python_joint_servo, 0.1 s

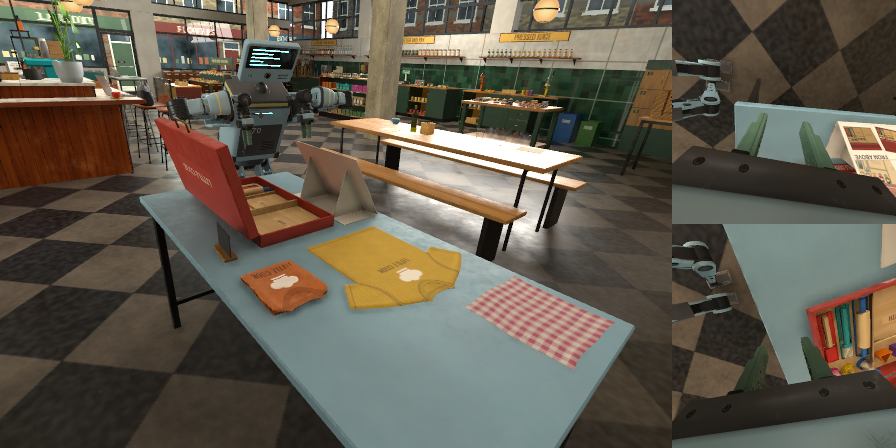R joints 128 51 -80 141 97 -96 1, 352 -184 202, 14 0 -99, 99 0 14, 47. L joints 134 41 -86 128 -82 93 -2, 404 142 222, 15 0 -99, 99 0 15, 46. Torso joints 361. Base. Camera 2122 -871 588, -74 53 -41, 57 82 4
right.servo_j([2.232, 0.887, -1.398, 2.467, 1.694, -1.674, 0.017])
right.gripper.move(0.047)
left.servo_j([2.346, 0.710, -1.502, 2.239, -1.434, 1.630, -0.032])
left.gripper.move(0.046)
torso.move(0.361)
base.move(0.000, 0.000, 0.000)

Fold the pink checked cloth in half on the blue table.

right.servo_j([2.231, 0.889, -1.397, 2.467, 1.693, -1.673, 0.015])
left.servo_j([2.346, 0.708, -1.502, 2.238, -1.434, 1.630, -0.031])
base.move(-0.002, 0.018, 0.000)
